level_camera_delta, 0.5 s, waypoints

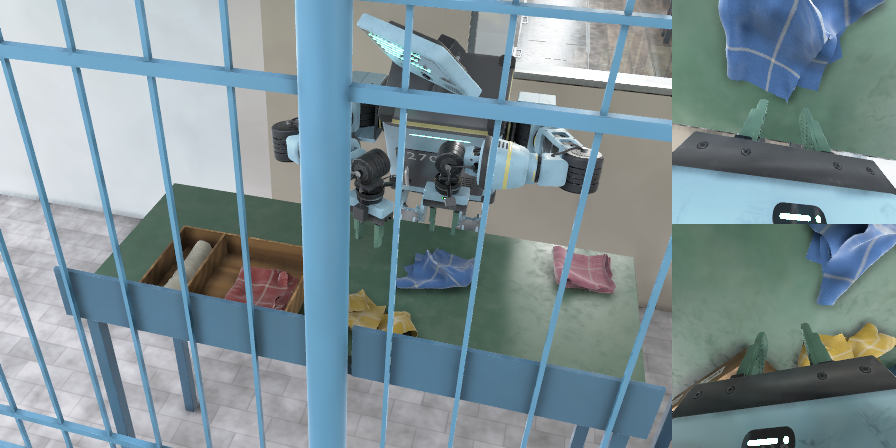R 83 1055 1438, 0 100 0, 77 0 -64, 47. L 283 1078 1517, 0 100 0, -96 0 28, 45. Base. Camera 1170, 0 58 82, 100 0 0

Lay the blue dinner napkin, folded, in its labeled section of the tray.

R555530457499512500497 L500500500 B500500500
